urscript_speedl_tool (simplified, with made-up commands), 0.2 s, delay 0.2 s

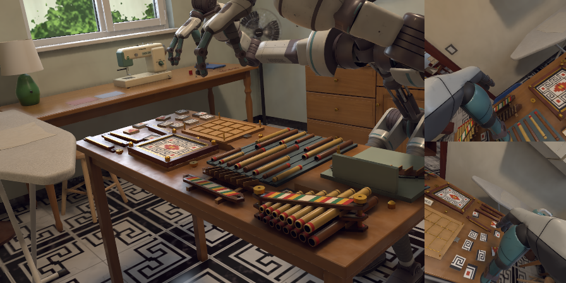R -117 203 1784, 0 100 0, -83 0 -56, 119, tips 21 -14 152, 30 130 154, 6 130 155. L 13 156 1142, 0 100 0, 83 0 56, 119, tips 22 14 152, 30 -130 154, 6 -130 154. Base. Camera 1265, -3 31 95, 99 10 0

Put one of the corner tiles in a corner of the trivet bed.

right: speedl(in_tool([0.000, 0.000, 0.000, 0.00, 0.00, 0.00]), a=5)
right: rq_move(0)
right: set_thumb([0.000, 0.000, 0.000])
right: set_index([0.000, 0.000, 0.000])
right: set_middle([0.000, 0.000, 0.000])
left: speedl(in_tool([-0.040, 0.000, 0.000, 0.00, 0.00, -0.26]), a=5)
left: rq_move(15)
left: set_thumb([0.000, -0.035, 0.005])
left: set_index([0.000, 0.035, 0.005])
left: set_middle([0.000, 0.035, 0.000])
set_base([0.000, 0.000, 0.00])
